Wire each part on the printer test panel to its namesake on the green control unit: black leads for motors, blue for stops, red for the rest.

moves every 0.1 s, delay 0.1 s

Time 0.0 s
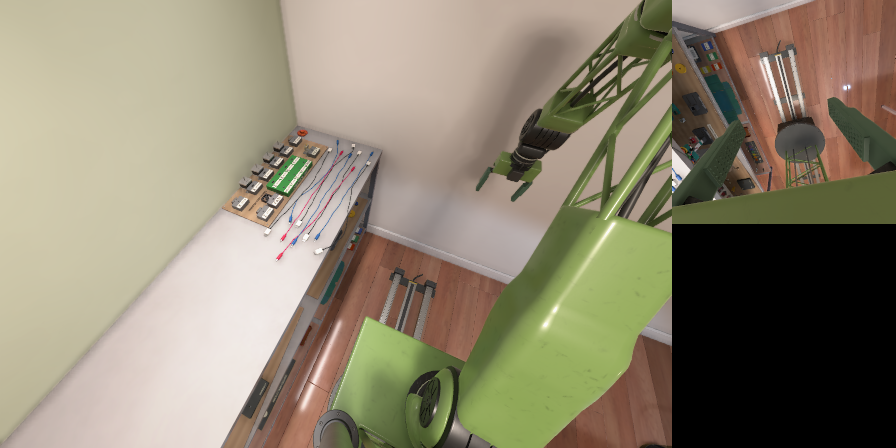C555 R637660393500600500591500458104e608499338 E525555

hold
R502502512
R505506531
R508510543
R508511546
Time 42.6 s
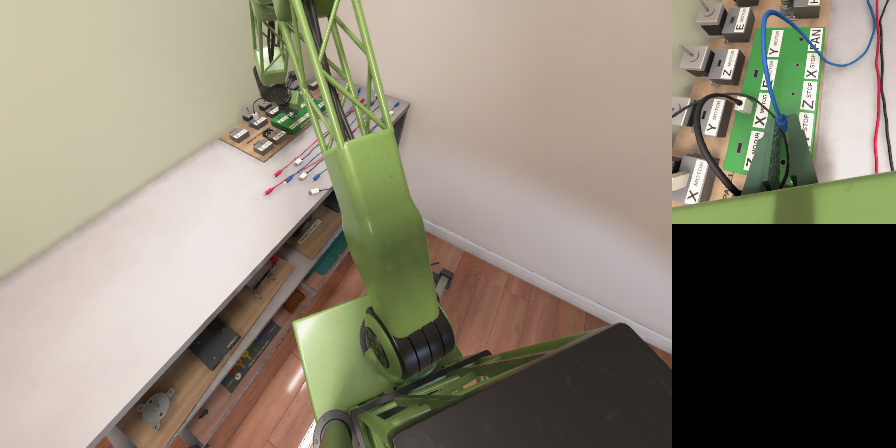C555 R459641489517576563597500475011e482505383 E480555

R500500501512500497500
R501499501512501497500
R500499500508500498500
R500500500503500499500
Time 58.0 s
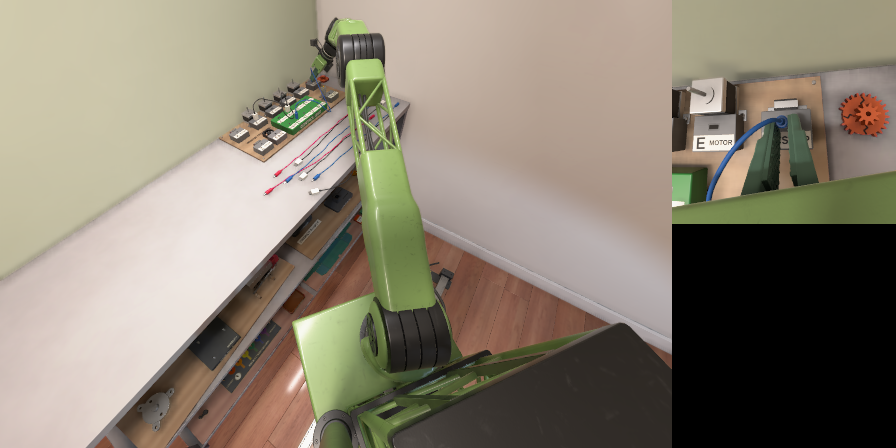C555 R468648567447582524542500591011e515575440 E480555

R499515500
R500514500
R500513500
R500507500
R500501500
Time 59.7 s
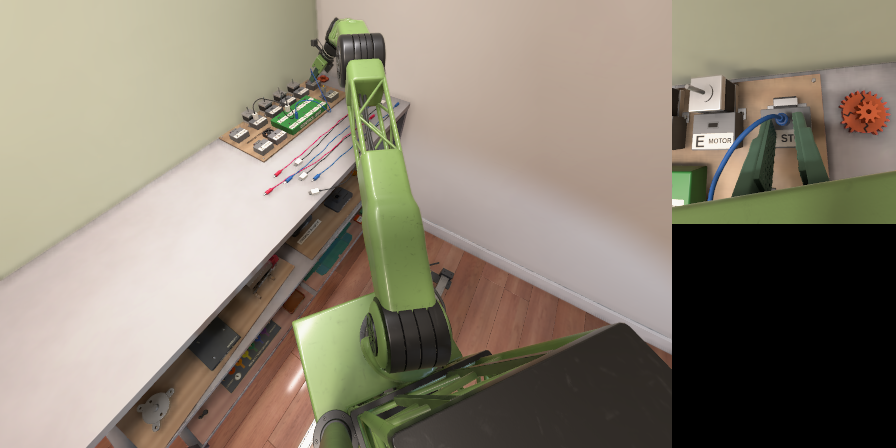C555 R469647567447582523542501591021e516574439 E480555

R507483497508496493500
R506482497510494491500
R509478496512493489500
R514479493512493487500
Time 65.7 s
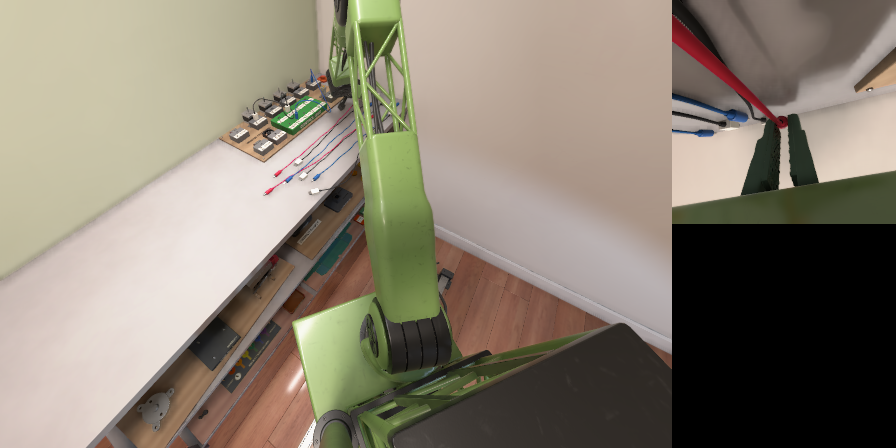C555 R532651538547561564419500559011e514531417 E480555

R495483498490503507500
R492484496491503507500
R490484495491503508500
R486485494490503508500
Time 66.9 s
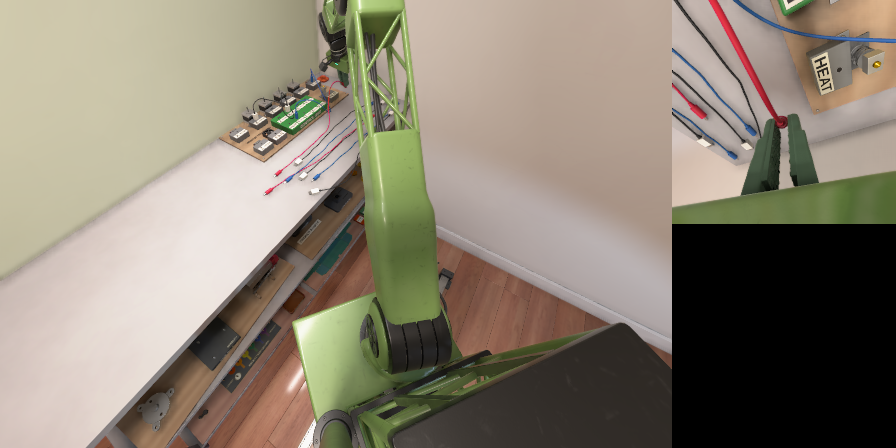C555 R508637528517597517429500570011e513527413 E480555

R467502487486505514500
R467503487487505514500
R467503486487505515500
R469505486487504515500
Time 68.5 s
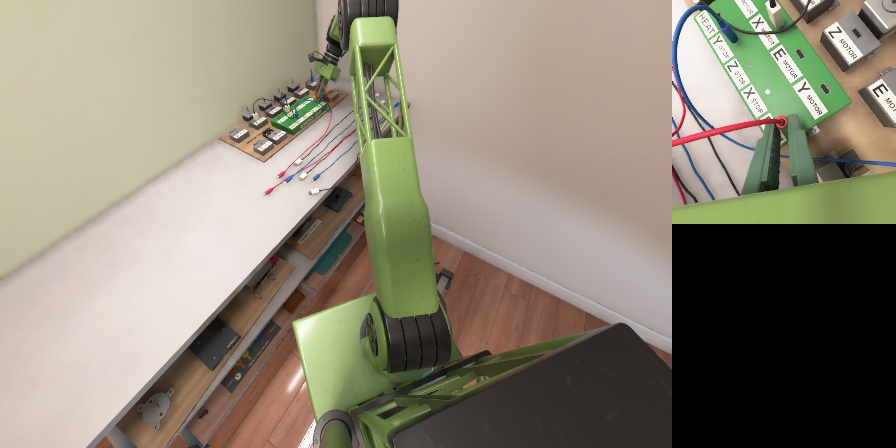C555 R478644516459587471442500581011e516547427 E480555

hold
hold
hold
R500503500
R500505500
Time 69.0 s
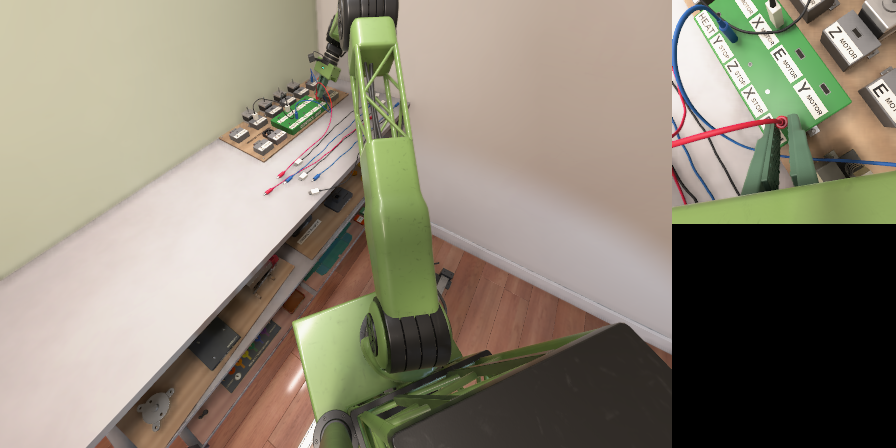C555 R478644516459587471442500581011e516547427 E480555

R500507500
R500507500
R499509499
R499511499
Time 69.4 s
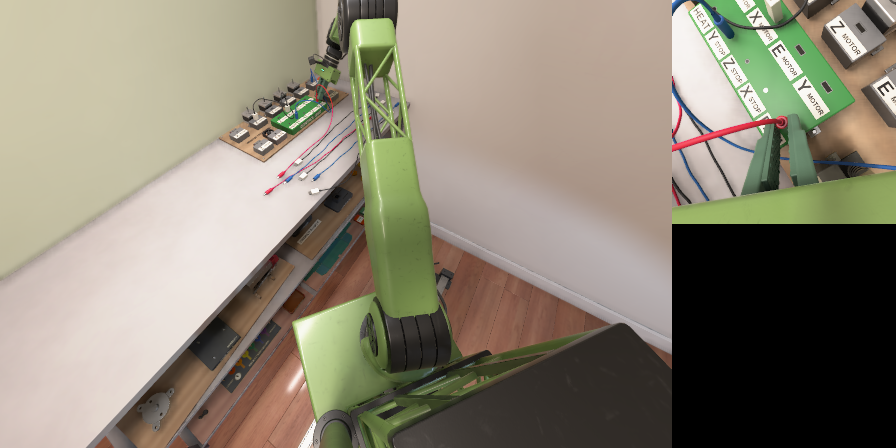C555 R478646516459587471442500581011e516548428 E480555

R499514499
R499516499
R499514499
R499513499
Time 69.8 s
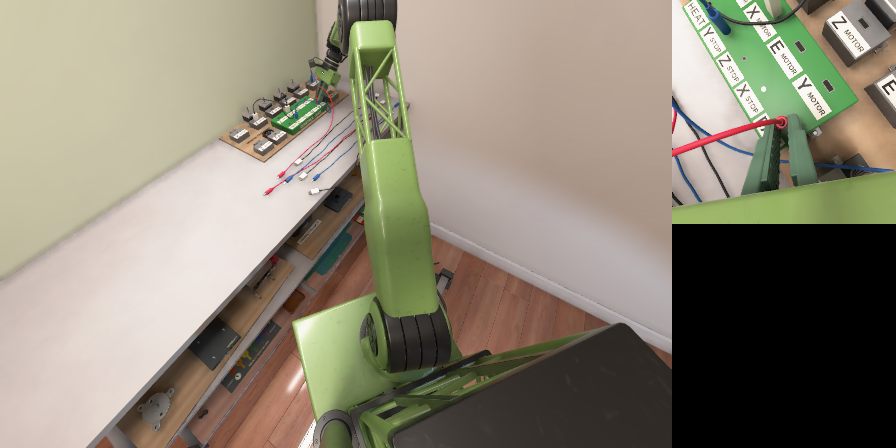C555 R477648516459586471442499582011e516550429 E480555

R500507499
R500502500
R500500500
R500500500500500500500
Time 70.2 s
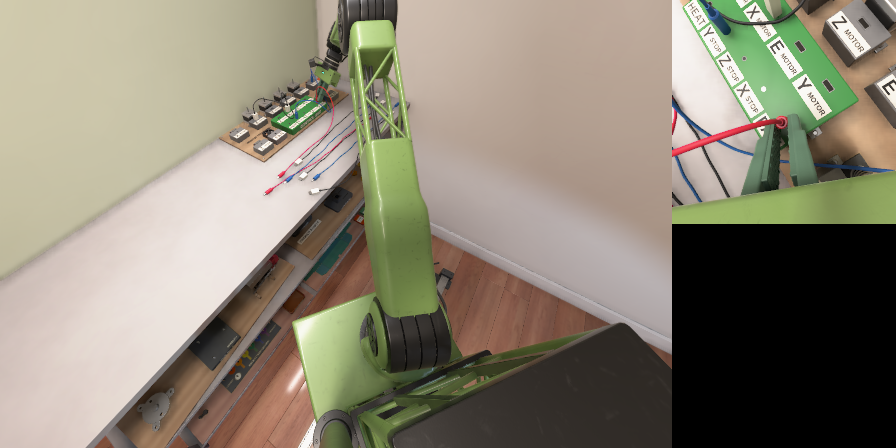C555 R477648516459586471442500582011e516549428 E480555

hold
hold
R500500500500500500510
hold
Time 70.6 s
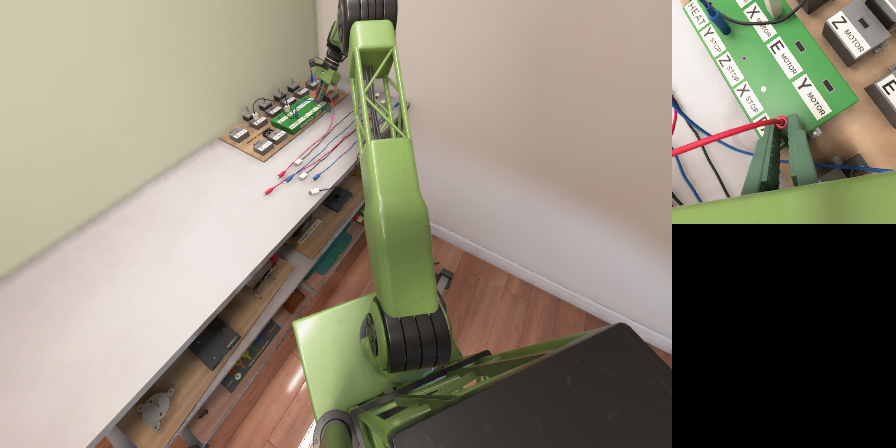C555 R477648516459586471442500582011e516549428 E480555

hold
hold
R502495501
R507484504
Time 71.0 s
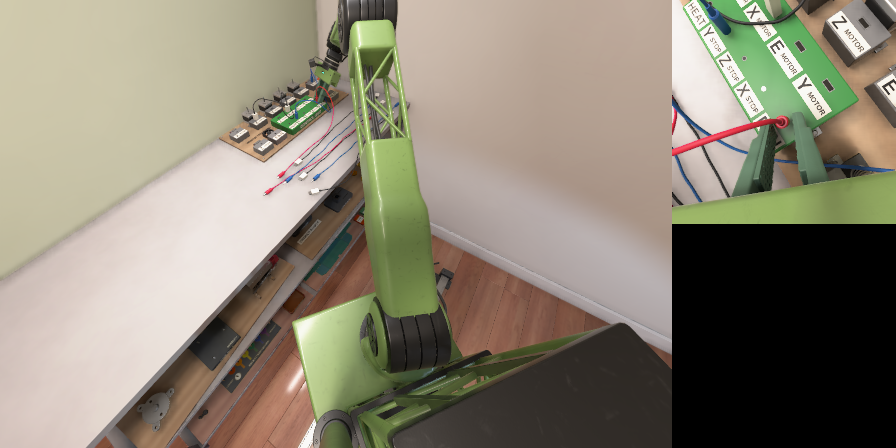C555 R477648516459586471442500582021e516549428 E480555

R508479506501502499500
R505481505502507497500
R503482502503512494500
R503479500504515493500
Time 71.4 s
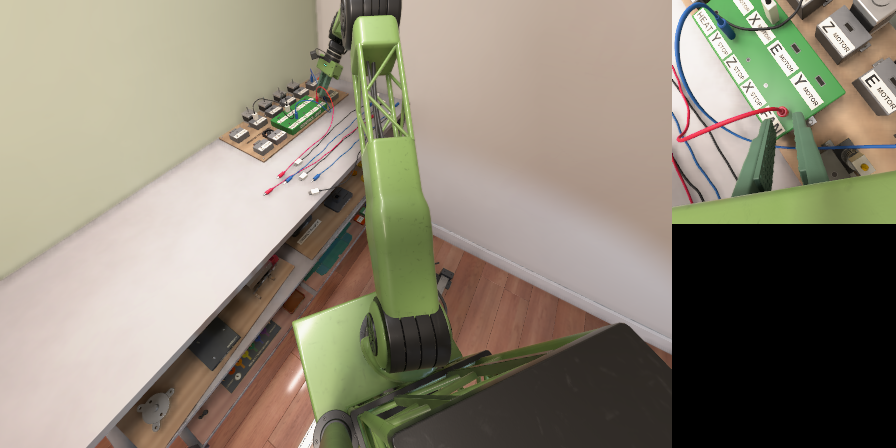C555 R480642518459587473444499583021e518545426 E480555

R502476497504516492500
R500477491503516491500
R498480484503516491500
R497484479503517491500
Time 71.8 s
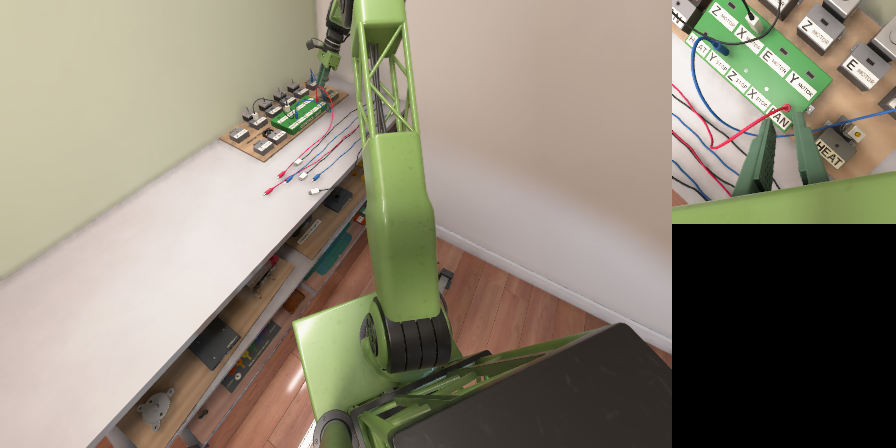C555 R481631516466593488467500595021e516531417 E480555

R496488476502517491500
R494492474501516491500
R494494474500516491500
R495495473500517491500
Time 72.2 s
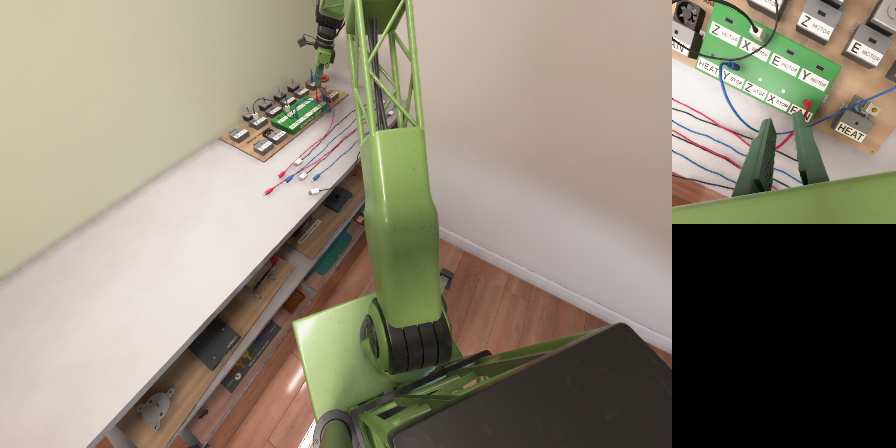C555 R479626507475597498490500599021e512516404 E480555

R494497473499517491500
R494497473498516491500
R494497473498516491500
R494498472498516491500
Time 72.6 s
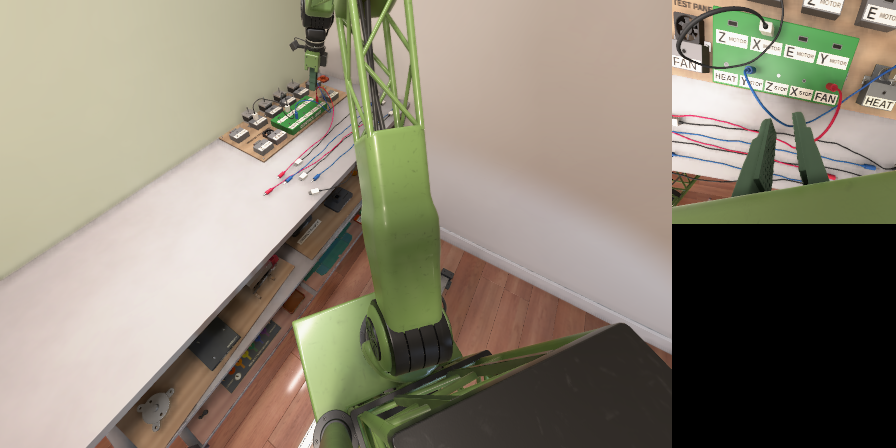C555 R476624494490599502518500598021e506507394 E480555

R494498472497516491500
R494499472496517491500
R493499472495517492500
R493499472495517492500
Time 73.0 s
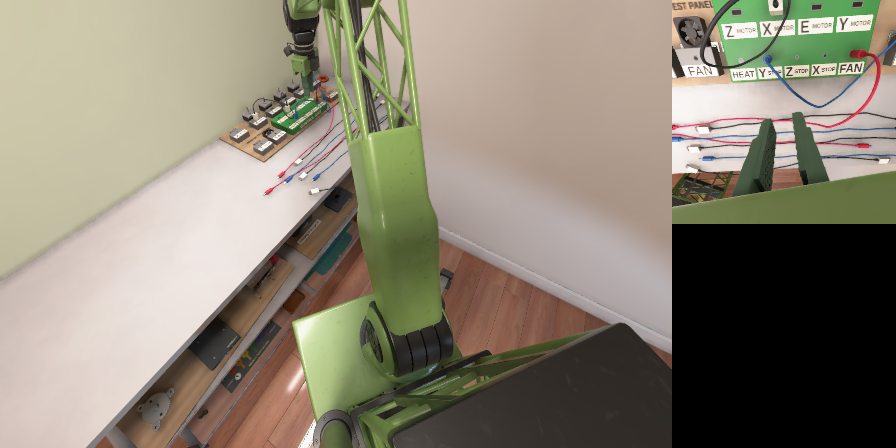C555 R474623482504600499542500591021e501502387 E480555

R494500472495516492500
R493500472495516493500
R493500471494517493500
R493501471493517493500
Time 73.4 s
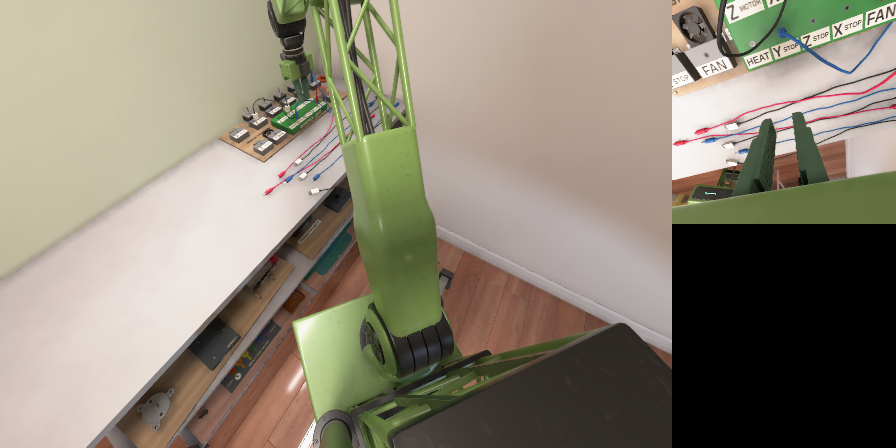C555 R470623469513599490564500577021e496500383 E480555

R493502471493516494500
R492502471492516495500
R492501471492517495500
R493502472492517495500
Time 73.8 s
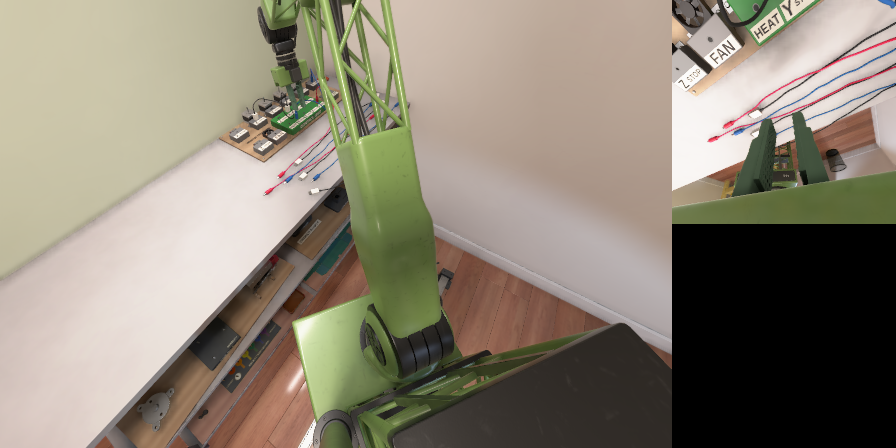C555 R467623456518595475581500559021e492500382 E480555

R493502471492516496500
R492503472491516497500
R491504472491517497500
R491505472491517498500
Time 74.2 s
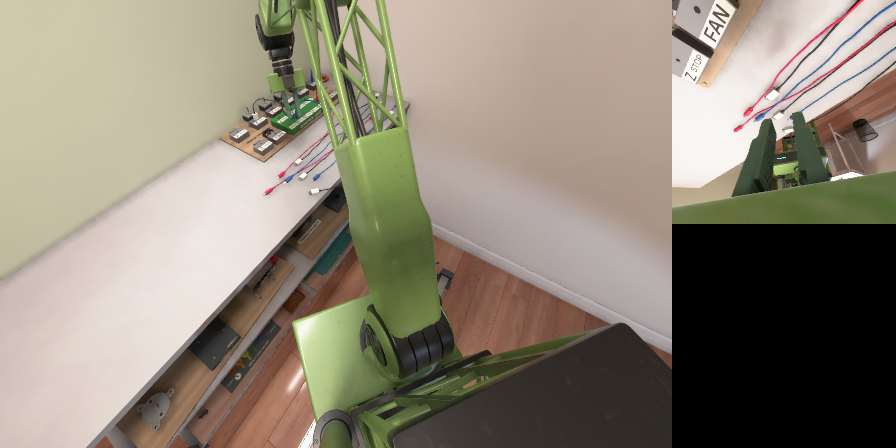C555 R464624444516590460593500536021e490501382 E480555

R492506471491516498500
R492507473491516499500
R491510474491517499500
R492512475491517500500
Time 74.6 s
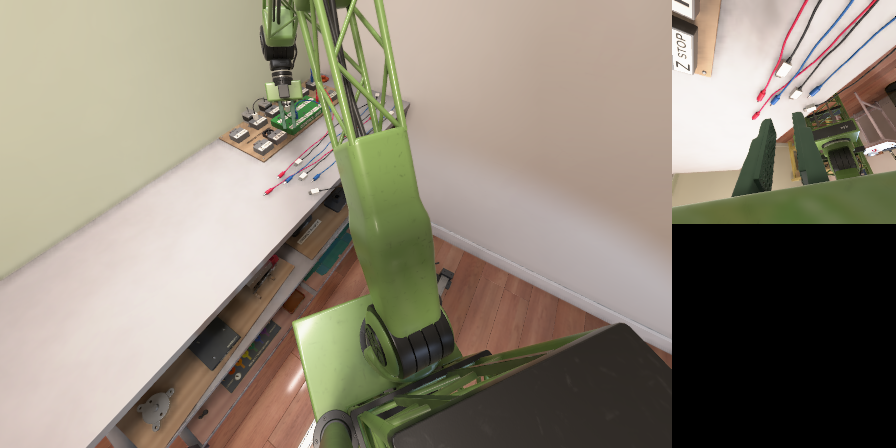C555 R461627433508584447599500515021e490502383 E480555

R493516478491517501500
R494519482491517501500
R494523486491517502500
R495525490491516502500
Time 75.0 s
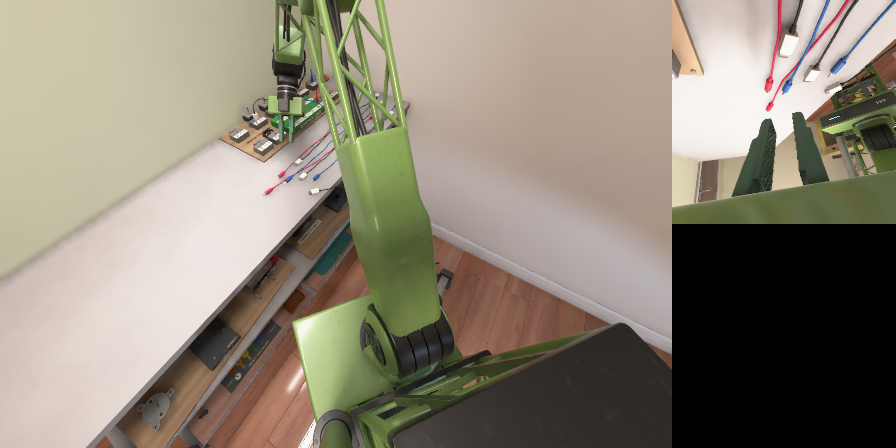C555 R457633422493577436599500489021e492504387 E480555

R497525494491516503500
R498524498491517503500
R498520499492517504500
R498516500493515504500
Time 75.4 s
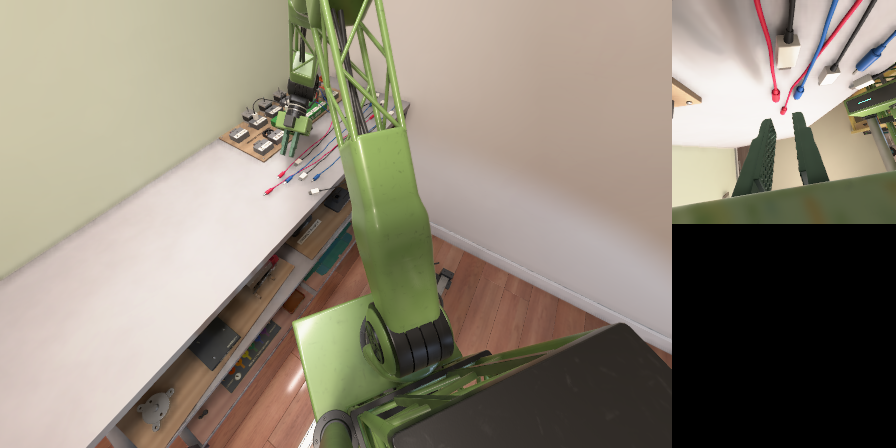C555 R455645418471565430592499461021e495512396 E480555

R499511500495512503500
R499507501497508502500
R500503500498504501500
hold
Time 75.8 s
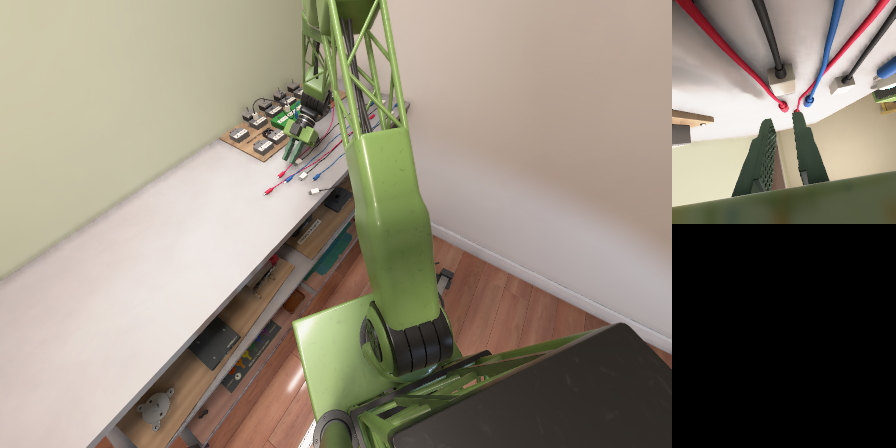C555 R454650418455558432584500445021e499516402 E480555

hold
R500500500
hold
R497501496
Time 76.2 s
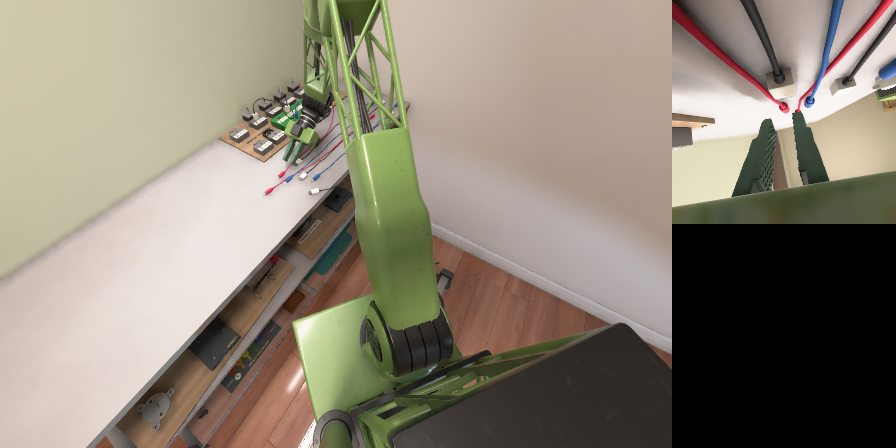C555 R454651418455557432583499444021e500517402 E480555

R492503488
R488504483
R488504482501500501500
R490506485
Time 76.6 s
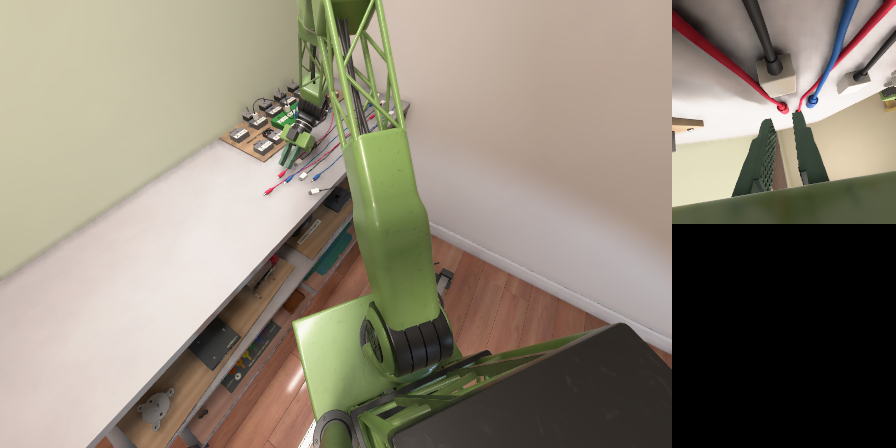C555 R451652414455557432583499444021e497516401 E480555

R493510490
R496512495
R499508498
R500504500
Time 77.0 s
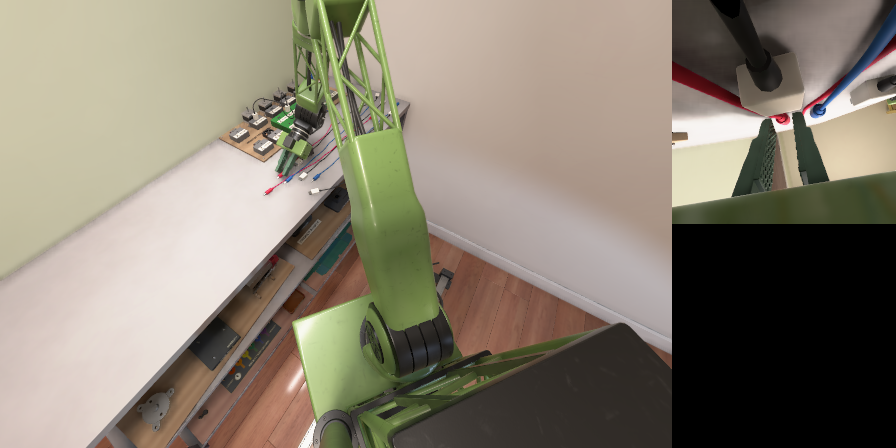C555 R448656409454557432583501444021e494517401 E480555

hold
R500501501500500500479
hold
R500501500
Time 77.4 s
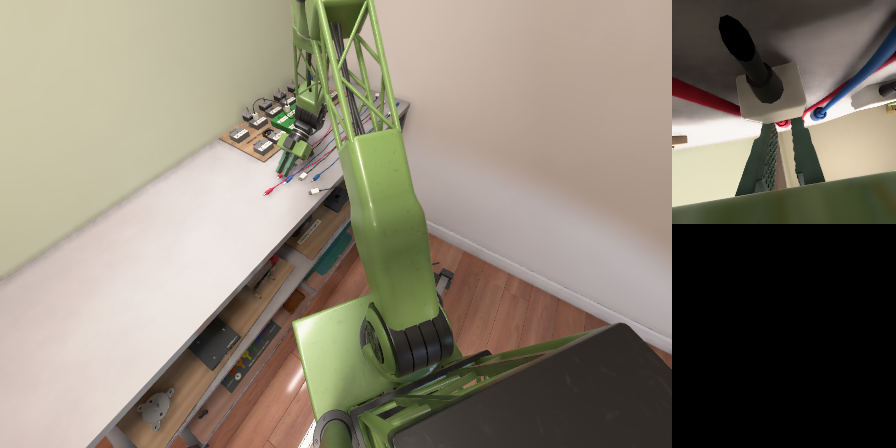C555 R448657409454557432583501444013e494518401 E480555

hold
hold
hold
R500499500501500499500
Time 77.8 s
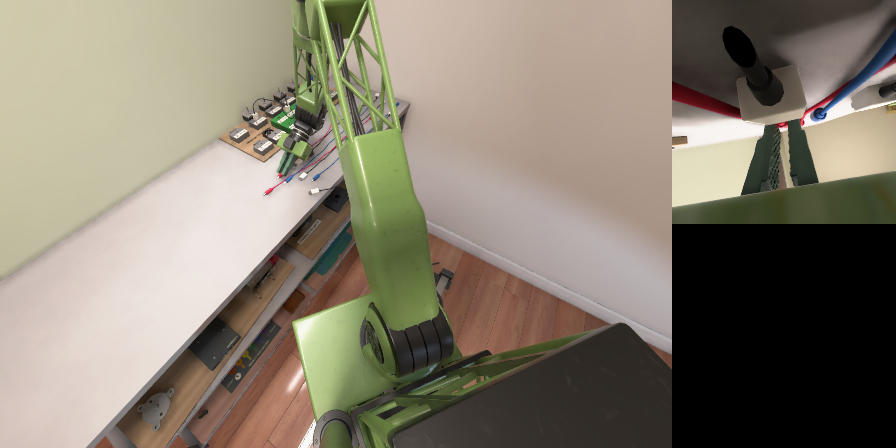C555 R448657409454557432583501444011e494518401 E480555

R500493501505500496500
R501486501509500494500
R501479502513500492500
R500476504515500490500
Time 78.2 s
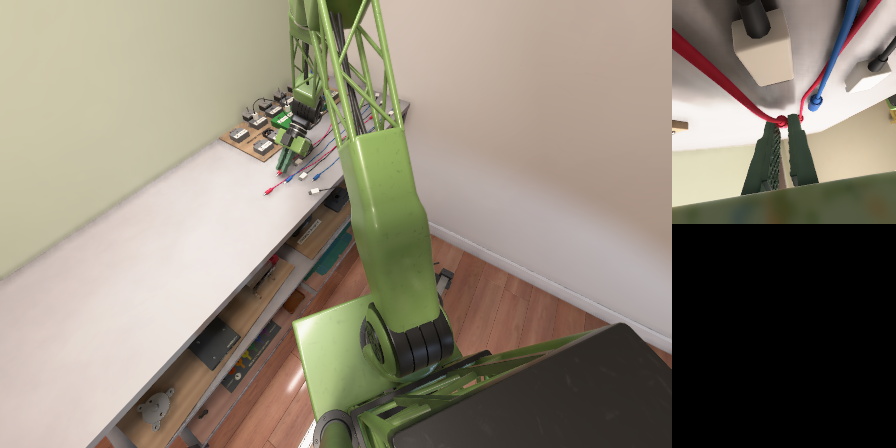C555 R448654409457564436583500444011e494512396 E480555

R499473508516500489500
R498474515516501489500
R497479523516501489500
R495484528516500489500
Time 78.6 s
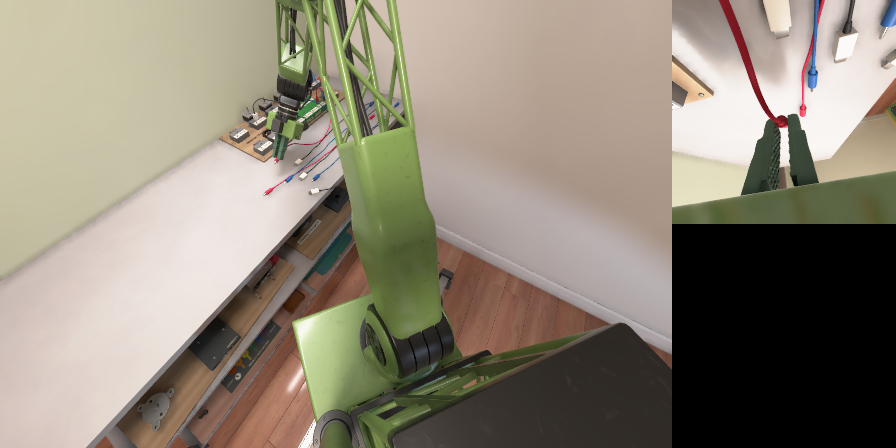C555 R448641415470585456583500444011e494497379 E480555

R494490531516500489500
R494494532516500489500
R494497534516500490500
R494499534516500489500
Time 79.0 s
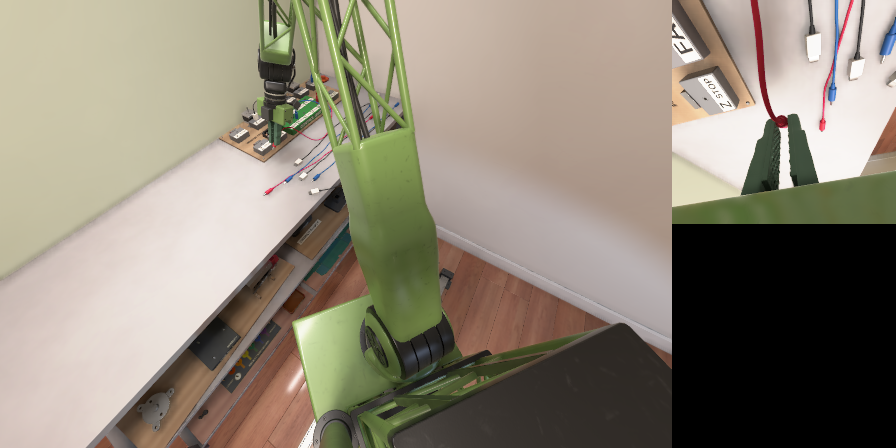C555 R445637428485596478583500444011e490493371 E480555

R495500534516500489500
R494501534516500489500
R495502534517500489500
R494502533517500489500
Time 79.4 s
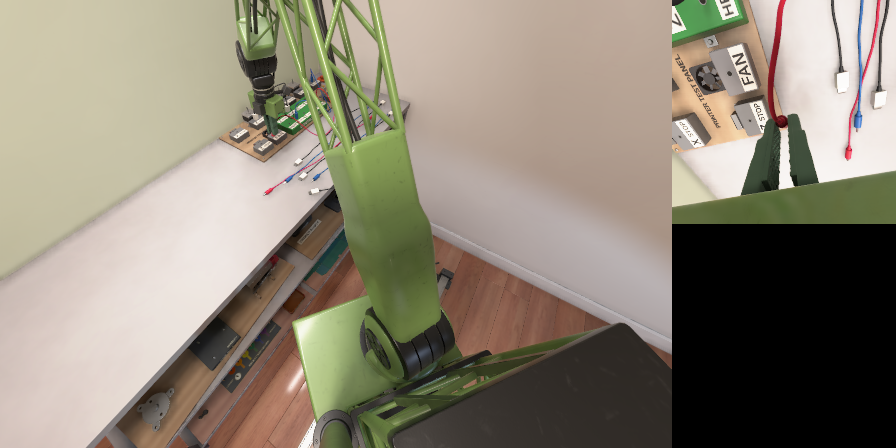C555 R443637442499600498583500444011e484494369 E480555

R495503534516500489500
R495505533516500489500
R496509530516500488500
R496512524516500488500
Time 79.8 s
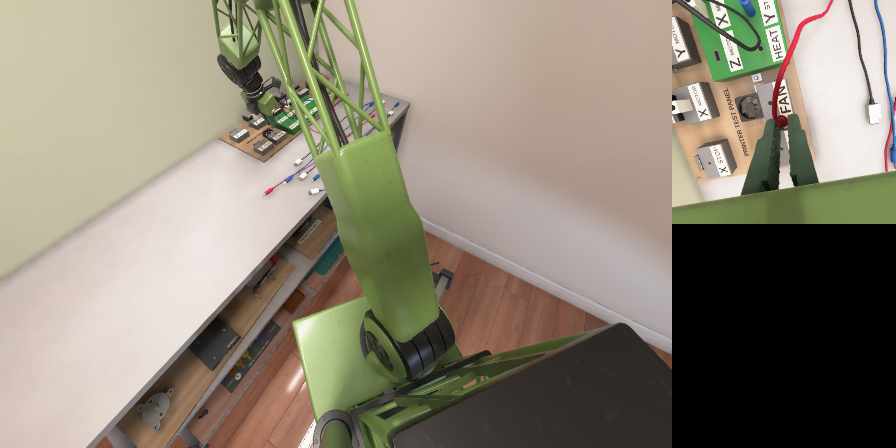C555 R441638458517595525583500444011e476498370 E480555

R498514516516500489500
R500514508514500491500
R501510504510500494500
R501507502506500496500
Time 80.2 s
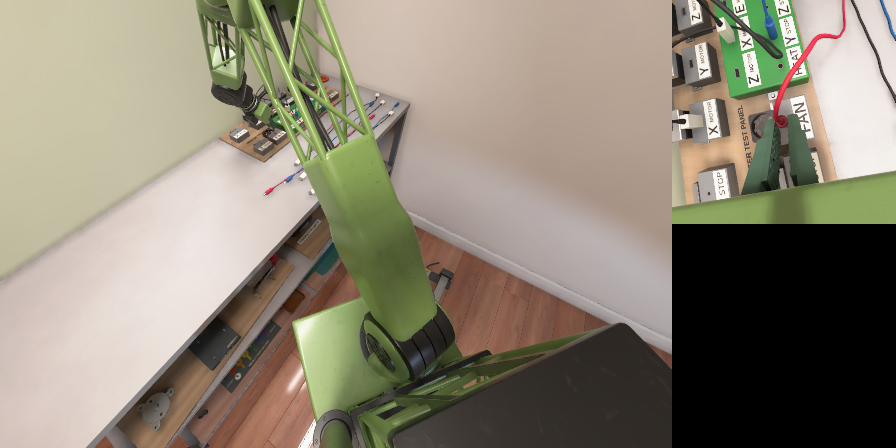C555 R440643464530585544583501444011e467504372 E480555

hold
R500502500501500499500
hold
hold
